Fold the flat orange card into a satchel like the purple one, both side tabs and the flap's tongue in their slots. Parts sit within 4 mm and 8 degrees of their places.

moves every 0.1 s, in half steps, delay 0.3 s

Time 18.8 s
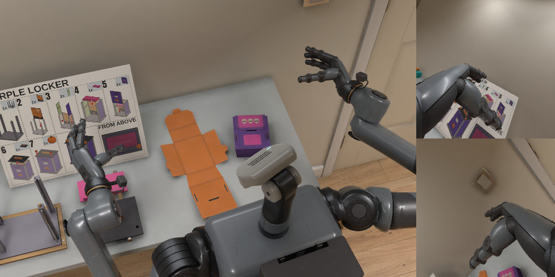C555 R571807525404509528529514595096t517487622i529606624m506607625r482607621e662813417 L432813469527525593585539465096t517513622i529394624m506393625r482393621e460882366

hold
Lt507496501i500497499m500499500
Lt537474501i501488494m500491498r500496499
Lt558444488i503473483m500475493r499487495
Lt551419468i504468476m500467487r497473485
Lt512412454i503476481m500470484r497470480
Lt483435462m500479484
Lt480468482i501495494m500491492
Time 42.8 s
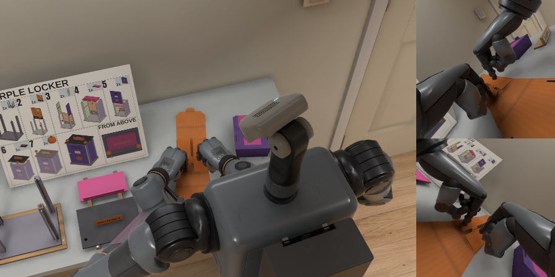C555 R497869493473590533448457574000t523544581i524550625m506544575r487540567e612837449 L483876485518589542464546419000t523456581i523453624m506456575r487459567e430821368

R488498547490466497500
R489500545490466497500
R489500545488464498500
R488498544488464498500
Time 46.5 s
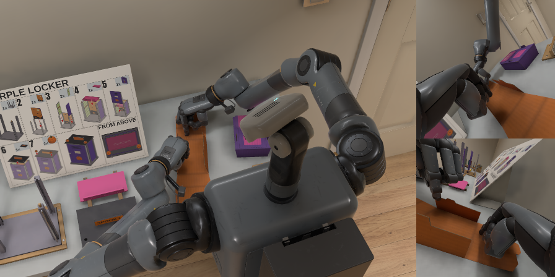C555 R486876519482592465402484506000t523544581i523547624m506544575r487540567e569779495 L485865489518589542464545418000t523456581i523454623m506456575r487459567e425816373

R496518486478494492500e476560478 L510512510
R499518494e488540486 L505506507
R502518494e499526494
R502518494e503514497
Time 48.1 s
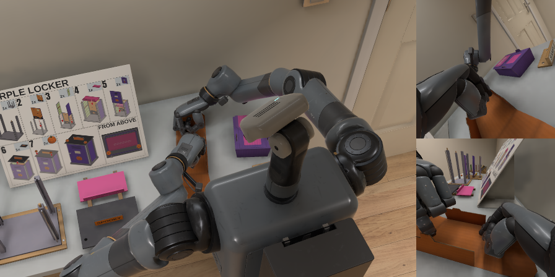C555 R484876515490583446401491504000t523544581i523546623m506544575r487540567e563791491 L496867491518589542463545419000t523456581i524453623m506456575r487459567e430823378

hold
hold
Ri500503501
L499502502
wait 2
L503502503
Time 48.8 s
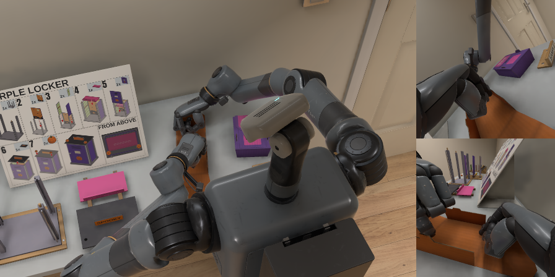C555 R484876515490583446401491504000t523544581i523547624m506544575r487540567e563791491 L497867491518589541463545419000t523456581i524453623m506456575r487459567e430823378

L506502502
hold
L499502502
L492506501
L479510501
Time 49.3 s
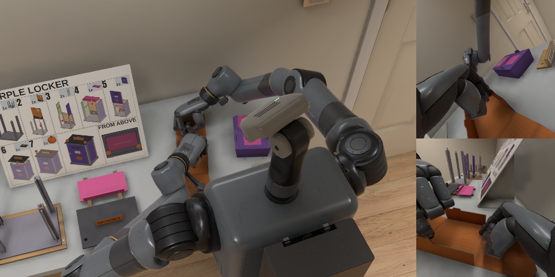C555 R484876515490583446401491504000t523544581i523547624m506544575r487540567e563791491 L498867491518589541463545419000t523456581i524453623m506456575r487459567e431824378

L459510500
L439506500
Ri500503501 L429500499
L433500497
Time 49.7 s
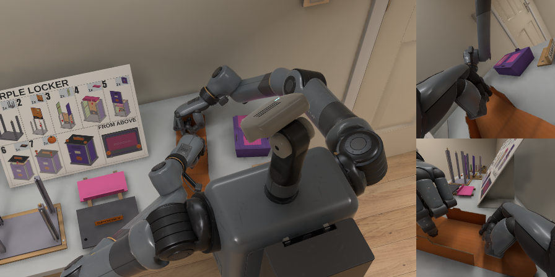C555 R484876515490583445401491504000t523544581i523547624m506544575r487540567e563791491 L493868491519589541463545419000t523456581i524453623m506456575r487459567e430822377

L454500499
L479502501
L490502502
L493502502
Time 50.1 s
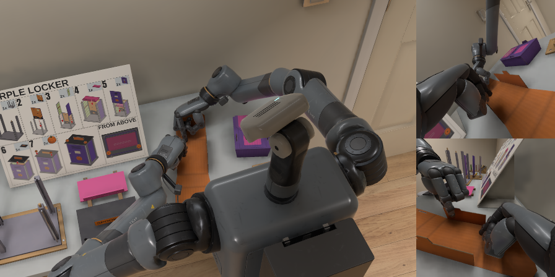C555 R484876515490583446401491504000t523544581i523547624m506544575r487540567e563791491 L480868490519589541463546419000t523456581i524453623m506456575r487459567e425815374

hold
L496502502
hold
hold
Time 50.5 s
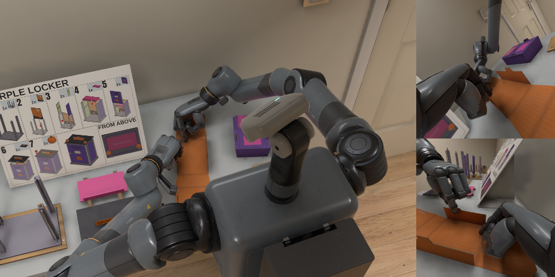C555 R484876515490583446401491504000t523544581i523547624m506544575r487540567e563791491 L479868490518589541463545419000t523456581i524453623m506456575r487459567e424815374

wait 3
Ri500504501
hold
hold
Ri500505501
hold
Ri500506502
hold
hold
Ri500505501
hold
hold
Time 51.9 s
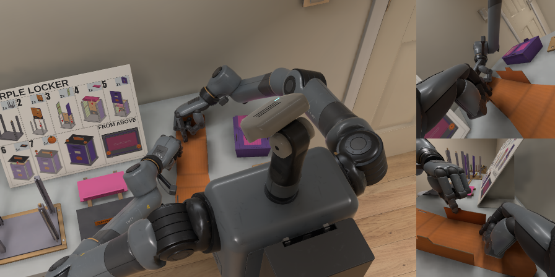C555 R484876515490583446401491504000t523544581i523547624m506544575r487540567e563791491 L479868490518589541463545419000t523456581i524453623m506456575r487459567e424815374

Le492490507
Ri501506501 Le487484513
Le487482513
Le488484511
Ri501507502
Le490486510
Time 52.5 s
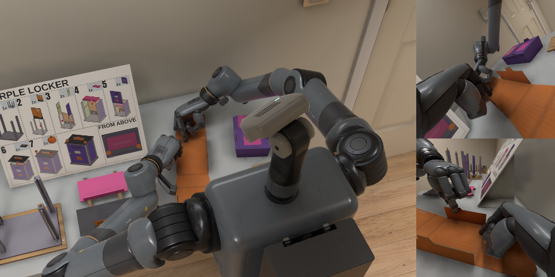C555 R484876515490583445401491504000t523543581i523547624m506544575r487540567e563791491 L479868490518589542464545419000t523456581i524453623m506456575r487459567e423813375

hold
Ri501508502 L506502502
L518492494501498498500e496494502
L535466466505490497500e495486478
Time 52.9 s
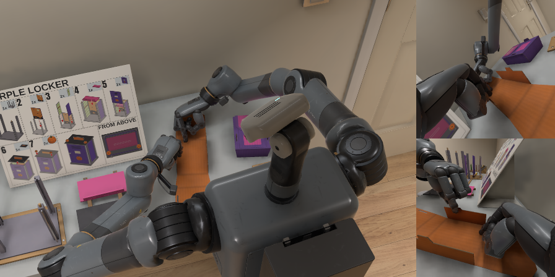C555 R484876515490583446401491504000t523543581i523547624m506544575r487540567e563791491 L479868491518589542463546419000t523456581i524453623m506456575r487459567e421810377

Ri501509502 L543456437508482496500e504492444
L532478415510478498500
Ri501509502 L517506406510478498500
R499518494i501509502 L510520401510478498500e579530361
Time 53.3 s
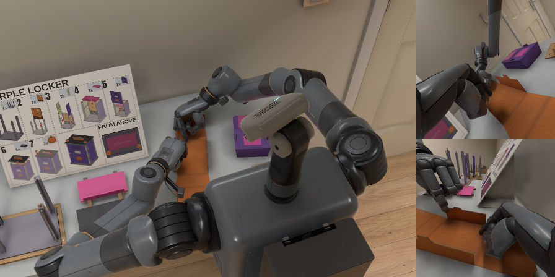C555 R484876515490583445401491504000t523544581i523547624m506544575r487540567e563791491 L484863486517588545468548418000t523456581i524453623m506456575r487459567e420808376

Ri501510502 L509524399511478499500e584510367
L508526401511476499500e561482395
L508526401510478498500
Ri501510502 L509524402510478498500
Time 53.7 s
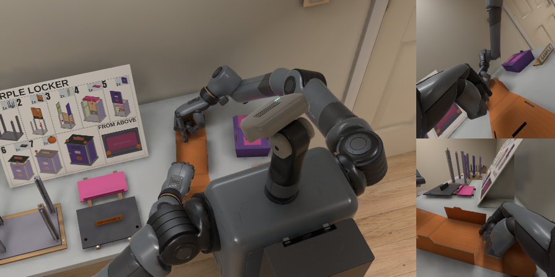C555 R484876515490583445401491504000t523544581i524548624m506544575r487540567e563791491 L488864462509583555485556419000t523456581i524453623m506456575r487459567e434812345

Ri501510502 L510526408510482498500
Ri501511502 L506526423504490498500
L501530444
L498534468
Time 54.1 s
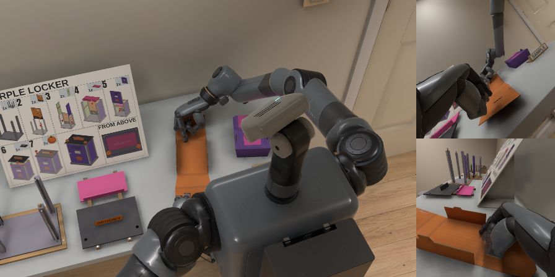C555 R485876515490583445401491504000t523544581i524548624m506544575r487540567e563791491 L490867444501578562497562422000t523456581i524453623m506456575r487459567e438806335

Ri501511502 L498536486500500500500
L497530500
Ri501512503 L497522510
L496512517
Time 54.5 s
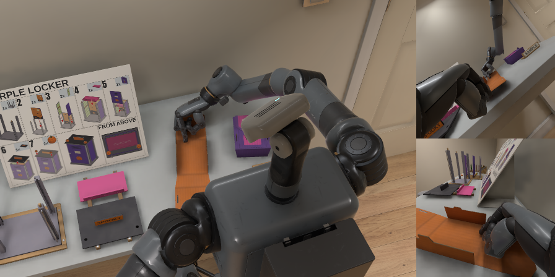C555 R485876515490583445401491504000t523544581i524548624m506544575r487540567e563791491 L491873433500578563500563422000t523456581i524453623m506456575r487459567e438802332

L497504520
L495496522
L498490522
L498480519
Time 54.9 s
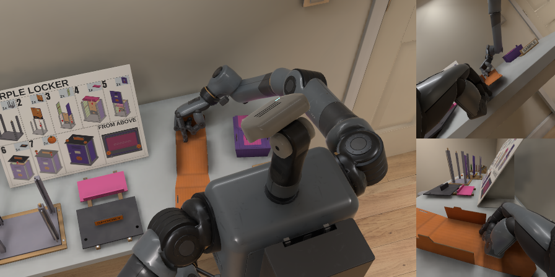C555 R485876515490583445401491504000t523544581i524548624m506544575r487540567e563791491 L491877435500577563500563423000t523456581i524453623m506456575r487459567e439805334

L497468516i500496502
L497456520i500496502e502486488
L497446526
Ri501512503 L496438533i500499500
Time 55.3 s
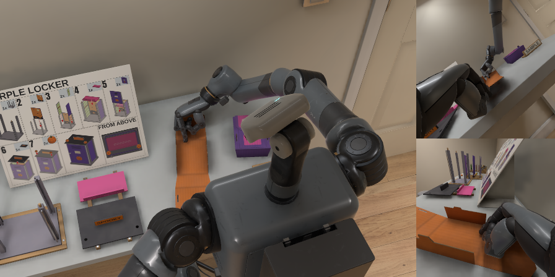C555 R485876515490583446401491504000t523544581i524548624m506544575r487540567e563791491 L491873439500578563500563422000t523456581i523455623m506456575r487459567e439805334

L496434543e517502485
L496434559i500501500e535526485
L496440572i500499501
L492446586
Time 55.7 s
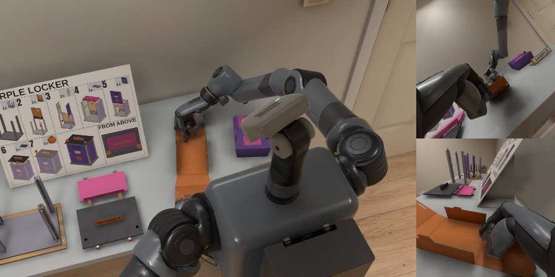C555 R485876515490583445401491504000t523544581i524548624m506544575r487540567e563791491 L490859445500578563500563422000t523456581i523454623m506456575r487459567e441803331

L492458593i500499500e516576554
L494476590e486568578
L494504575e485552573
L493540541i500498500e512536533
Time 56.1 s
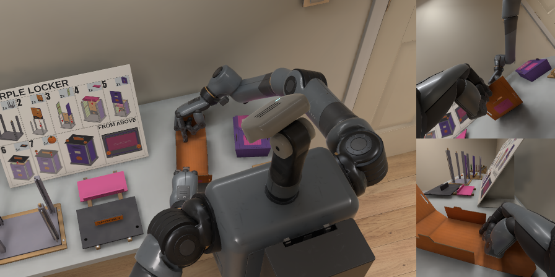C555 R485876515490583446401491504000t523544581i524549624m506544575r487540567e563791491 L490849460500578563500563422000t523456581i524453624m506456575r487459567e448813332

L496570505e536520490
Ri501512502 L499584476e546504465
L499578463i500499500e529492467
Ri501511502 L499548476e509492482
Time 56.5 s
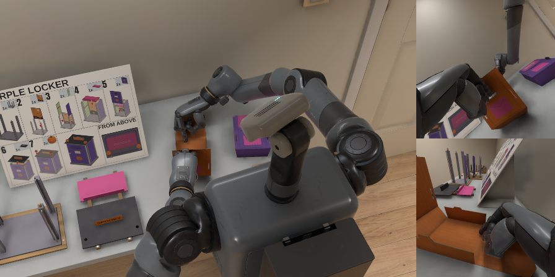C555 R485876515490583445401491504000t523544581i524549624m506544575r487540567e564791491 L489852472500578563500563422000t523456581i523453624m506456575r487459567e448825345

L498518493
hold
hold
L497500503
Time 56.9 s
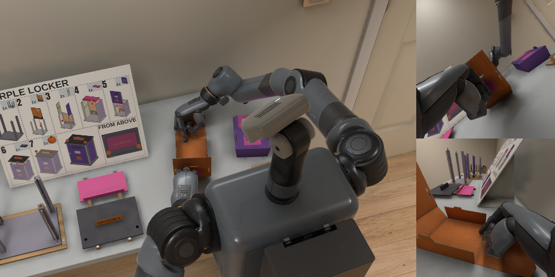C555 R485876515490583446401491504000t523544581i524549624m506544575r487540567e563791491 L490865467500577563500563423000t523456581i523453624m506456575r487459567e454824339

Ri501512502
L497498510
L495494535
L495490555
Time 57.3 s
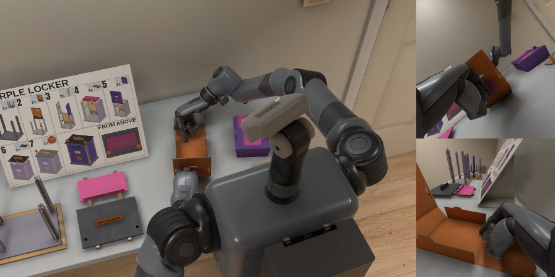C555 R485876515490583445401491504000t523544581i524549624m506544575r487540567e563791491 L490865467500578563500563422000t523456581i523453624m506456575r487459567e454824339

L496490553
L496492543
L494496539
L494498539
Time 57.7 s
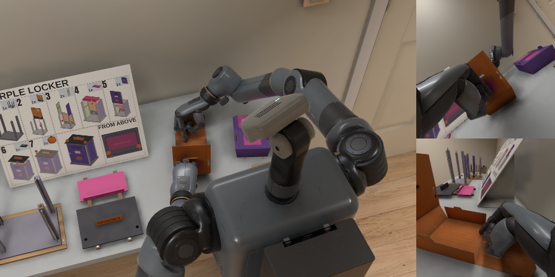C555 R485876515490583445401491504000t523544581i524549624m506544575r487540567e563791491 L489863475500578563500563422000t523456581i523453624m506456575r487459567e455830345

L495502535
L496506530i500498501
L497508523
L496510517
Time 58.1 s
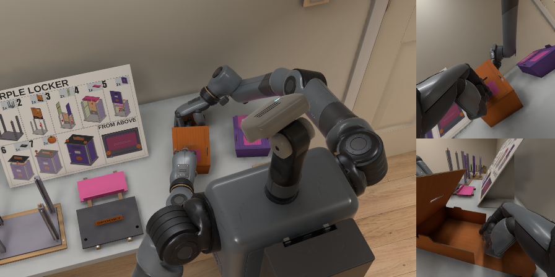C555 R485876515490583446401491504000t523544581i524549624m506544575r487540567e563791491 L489862483500578563499563422000t523457581i523453624m506456575r487459567e454833353

L497510513i500499500
L497508507i500501500
L497506503
hold
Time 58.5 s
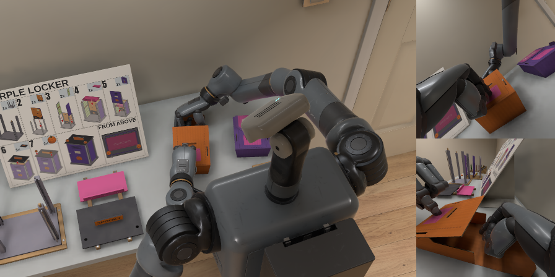C555 R485876515490583445401491504000t523544581i524549624m506544575r487540567e563791491 L488864487500578563500563422000t523456581i524452624m506456575r487459567e454835356

L497504503
hold
hold
R499508502 L497504503i500502499
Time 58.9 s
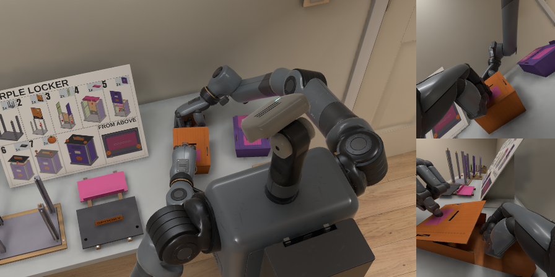C555 R485876515490583445401491504000t523544581i524549624m506544575r487540567e563791491 L488864487500578563499563422000t523456581i524452624m506456575r487459567e454835356

R498500509 L497508503e500500503
R501486518513502500500i501511502e520476513 L497508503i500502499e502500501
R507474523523504500500i501509501e542452524 L499506502e503500500
R511466524527504501500i500498499e550448525 L501504498e503502500
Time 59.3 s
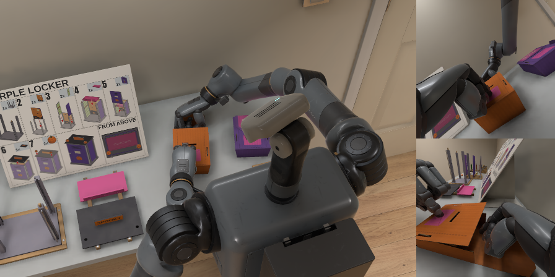C555 R485876515491583445400491504000t523544581i524553626m506544575r487540567e563791491 L488865487500578563500563422000t523456581i523453624m506456575r487459567e454835357

R514472521527502501500i499493498 L501504498e503502500
R512476520526502500500i499492498 L500506500e504502501
R511478519524502499500i500497499 L499506502e504500501
R508488512516502500500i500498499 L500508500e506500499
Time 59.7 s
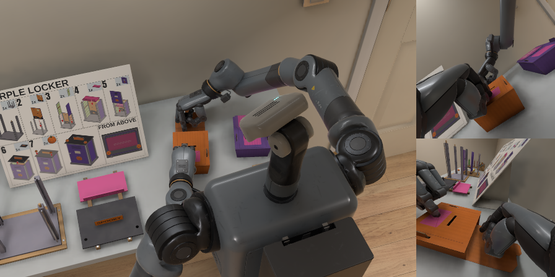C555 R486872520489591459401490505000t523544581i524553626m506544575r487540567e570783495 L488866487500578563500563422000t523456581i523453623m506456575r487459567e455835356

L500510500i500500501e506502499
L500510500e503504500
Li500502499e503502500
R499500502 L500510503i500501500
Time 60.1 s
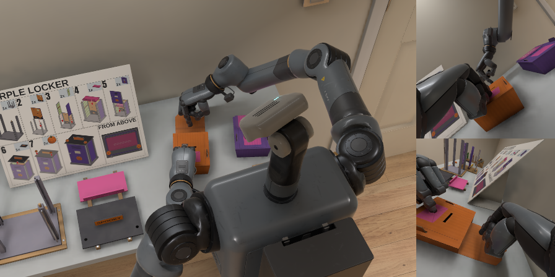C555 R489868524489596473401490505000t523544581i523547624m506544575r487540567e576775497 L488866487500578563500563422000t523456581i523453623m506456575r487459567e455836356

hold
Li500499500
Li500501500
Li500501500
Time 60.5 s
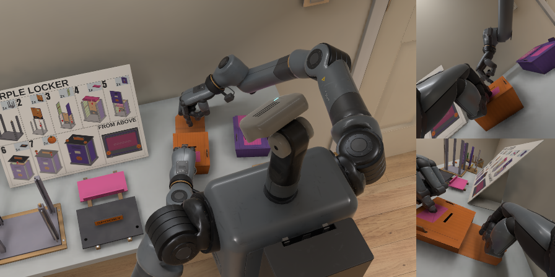C555 R488868524489596473401490505000t523544581i523547623m506544575r487540567e577775497 L488867487500577563500563423000t523456581i524452624m506456575r487459567e456836356

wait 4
R500502503
hold
hold
hold
R500500513503500500500 L500512497
R500498523508500499500 L502512491
R499498527510500498500 L504512483
R498496524510500498500 L506512474i500504499
R498496524508500499500 L508510468i500506498e507490472
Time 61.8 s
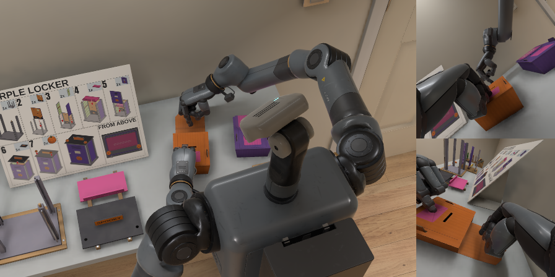C555 R489868525489596474401490505000t523544581i523547623m506544575r487540567e576775497 L488867487500577563500563423000t523456581i524452624m506456575r487459567e456836356

R500496526508502499500 L506510467e504488473
R500496526508502499500 L505508471e503488474
R500498526510502498500 L503510474i499509497e502488478
R500516523 L503510480i499510497
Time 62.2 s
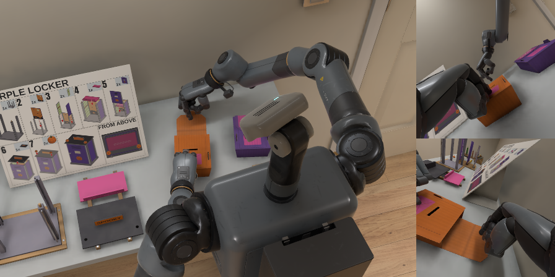C555 R488867531490598481401491504000t523544581i523547623m506544575r487540567e575775497 L489867481500577563500563423000t523456581i524447626m506456575r487459567e458834349

R499530520503500500500 L503508487i499511496
R498526512 L501510493
L500510497i499514495
L499510502i499511496
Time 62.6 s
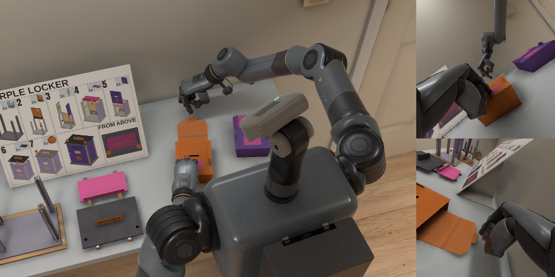C555 R489868536491599486400492505000t523544581i523547623m506544575r487540567e574776497 L490867477500577564500564423000t523456581i524447626m506456575r487459567e458832346

L499510507i499512495
Li499514494
Li499514494
hold
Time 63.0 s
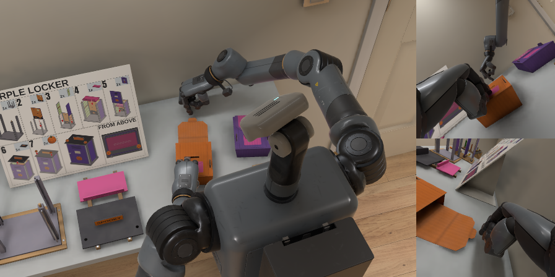C555 R488871537491599487400492505000t523544581i523547623m506544575r487540567e572780496 L490867477500577564500564423000t523456581i524450625m506456575r487459567e458832347

R499500502
hold
Li499513494
R499504502
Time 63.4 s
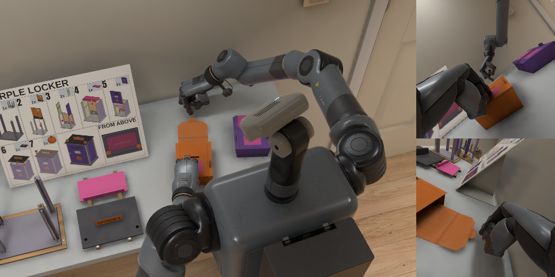C555 R488871537491599487400492505000t523544581i523547623m506544575r487540567e572780496 L490867478501577564500564423000t523456581i524452624m506456575r487459567e458832347

R502514504
R503524505
R503524503
R500516497 Li499513494
R499508492
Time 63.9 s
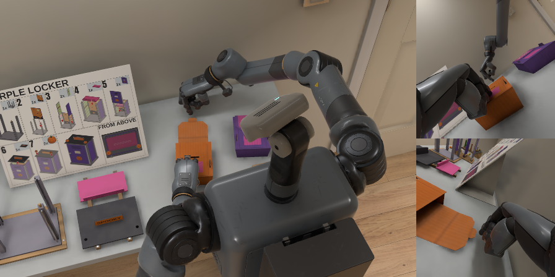C555 R489872538491599487400492505000t523544581i523547623m506544575r487540567e572781496 L490867478501577564500564423000t523456581i524452624m506456575r487459567e458832347

R499502489
R499492492500502500500i500503501
R499488494
R499486494
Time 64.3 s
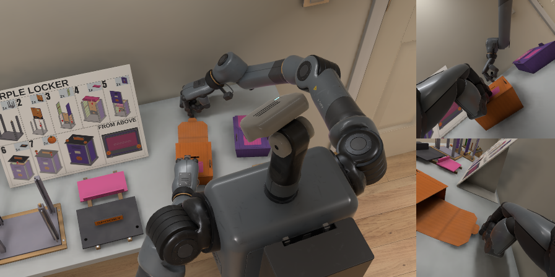C555 R489875537491599487400492505000t523544581i523547623m506544575r487540567e572783495 L490867478501577564500564423000t523456581i523453624m506456575r487459567e458832347

R499486492i500503501 Li499513494
R498492490
R499500489500500500500
R500506487511500499500i500496499
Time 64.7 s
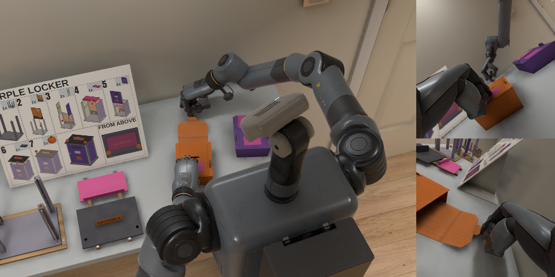C555 R489873536491599487401491506000t523544581i524549624m506544575r487540567e573781496 L490866478501577564500564423000t523456581i523453624m506456575r487459567e458832347

R499508482523498500500
R500508477528498500500i500495498 L498514499
R501506480531500499500
R498508480530500498500i500497499
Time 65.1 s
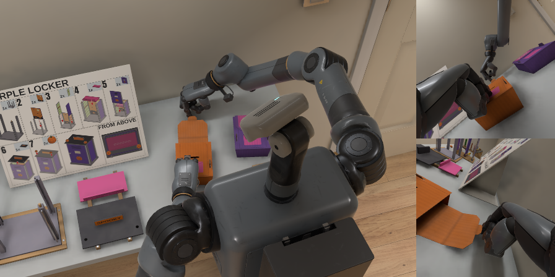C555 R489872534491599490401491506000t523544581i524550625m506544575r487540567e576778497 L490866478501577564500564423000t523456581i523453624m506456575r487459567e458832347

R497512482528498497500i500499500
R498516483524498499500 Li499510495
R498516486518498499500 Li499509496
R499510489
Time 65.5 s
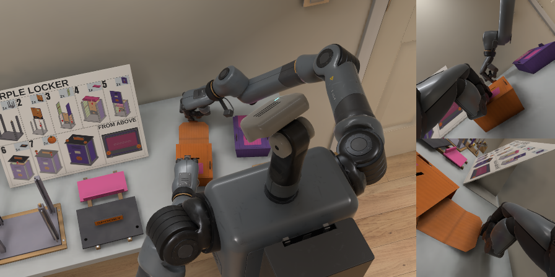C555 R489873531492599512400491504000t523544581i523545623m506544575r487540567e583777497 L490866477501577564500564423000t523456581i523455623m506456575r487459567e458832347

R498506490503500500500 Li499507497
hold
hold
Ri500499499 Li499507497
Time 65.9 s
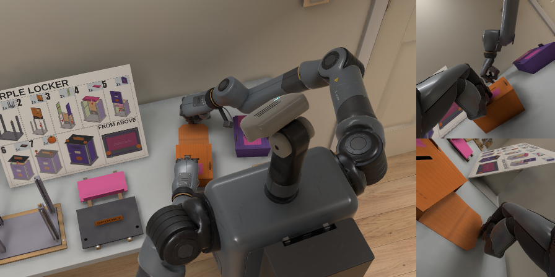C555 R489875531492596527400492502000t523544581i523547624m506544575r487540567e586780497 L490866477501577564500564423000t523457581i523456623m506456575r487459567e458832346

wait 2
R499504492496498499500i500500499 Li500506497
R498500493492498501500 Li500505498
R498496496486498502500i500501500 Li500504498
R499492502477500500500
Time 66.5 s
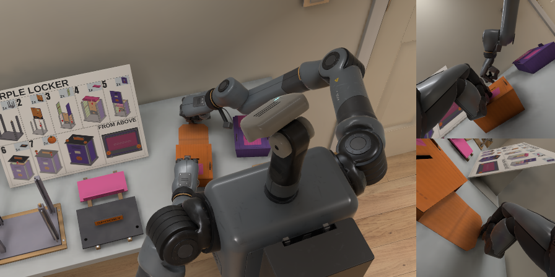C555 R489875531493596527400492502000t523543581i523547624m506544575r487540567e586780497 L490866477501577564500564423000t523457581i523456623m506456575r487459567e458832346

R498492509469500501500 Li500504498
R498496519466500501500
R500498528466500501500 Li500504499
R506504533469500501500i500501500 Li500503499
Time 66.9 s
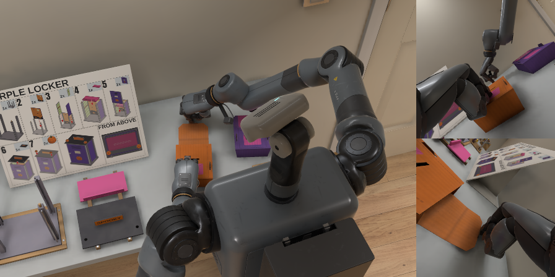C555 R489873531492598515400491503000t523543581i523547624m506544575r487540567e583777497 L490866477501577563500563423000t523457581i523455623m506456575r487459567e458832346

R512510530473500501500
R512514517484500500500 Li500503499
R509514508 Li500502499
R505510504498500499500
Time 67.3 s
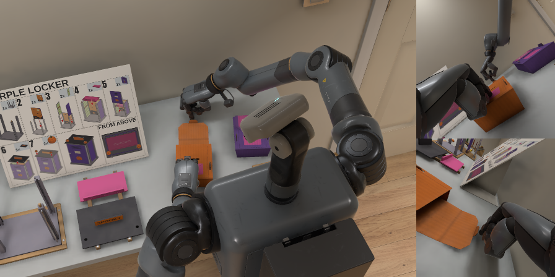C555 R490873535491599494400491505000t523543581i523547624m506544575r487540567e576778497 L490866477501577564500564423000t523457581i523455623m506456575r487459567e458832346

R502504504
Li500501499
hold
Li500501500
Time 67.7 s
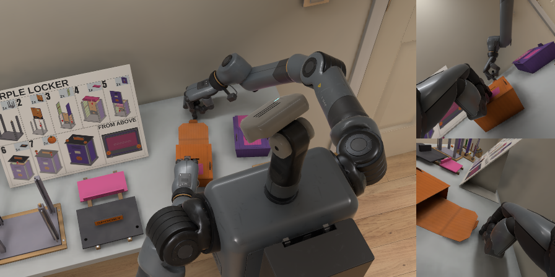C555 R492875536491599486400492505000t523543581i523547624m506544575r487540567e574782496 L490866477501577563500563423000t523457581i523454623m506456575r487459567e458832346

hold
hold
Li500501500
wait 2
R497504503 Li500501500
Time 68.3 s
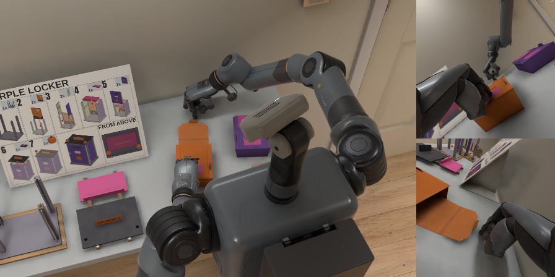C555 R492875536491599487400492505000t523543581i523547624m506544575r487540567e574782496 L490866477501577563500563423000t523456581i523454623m506456575r487459567e458832346

Li500501500
Li500499500
Li500499500
R495498496
R486488489500502500500
R486486486 Li500498501
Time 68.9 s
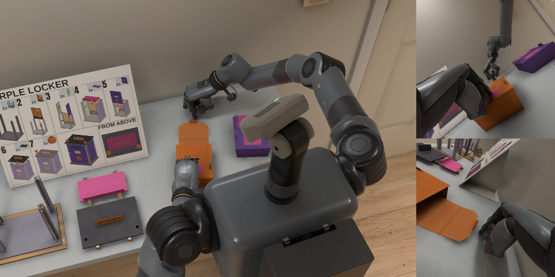C555 R492875536491599487400492505000t523543581i523547624m506544575r487540567e574782496 L490866477501577563500563423000t523457581i523454623m506456575r487459567e458832346

R492494488500502500500
R497504488506500499500
R500506484516500500500
R499506482526500500500 Li500501500
